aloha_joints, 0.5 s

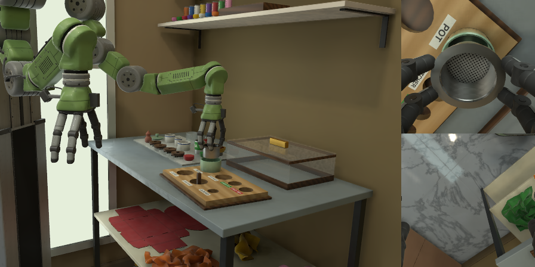R joints 36 -42 74 84 111 158 -15, 323 -373 209, 0 0 -100, 0 100 0, 126, tips 18 -74 147, 18 74 147, -18 74 147, -18 -74 147. L joints -4 15 28 58 135 127 30, 573 163 121, 0 0 -100, 32 95 0, 63, tips 19 39 147, 18 -40 146, -18 -39 146, -18 40 147. Torso joints 839. Base. Camera 737 -1198 429, -15 97 -19, 99 16 3
[-0.069, 0.268, 0.490, 1.019, 2.348, 2.224, 0.526, 0.50, 0.019, 0.039, 0.147, 0.018, -0.040, 0.146, -0.018, -0.039, 0.146, -0.018, 0.040, 0.147, 0.629, -0.728, 1.297, 1.464, 1.939, 2.762, -0.262, 1.00, 0.018, -0.074, 0.147, 0.018, 0.074, 0.147, -0.018, 0.074, 0.147, -0.018, -0.074, 0.147, 0.839, 0.000, 0.000, 0.000]

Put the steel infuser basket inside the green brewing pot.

[-0.069, 0.272, 0.474, 1.017, 2.363, 2.200, 0.541, 0.38, 0.019, 0.030, 0.146, 0.018, -0.026, 0.144, -0.018, -0.025, 0.145, -0.018, 0.026, 0.145, 0.629, -0.728, 1.297, 1.464, 1.939, 2.762, -0.262, 1.00, 0.018, -0.074, 0.147, 0.018, 0.074, 0.147, -0.018, 0.074, 0.147, -0.018, -0.074, 0.147, 0.839, 0.000, 0.000, 0.000]
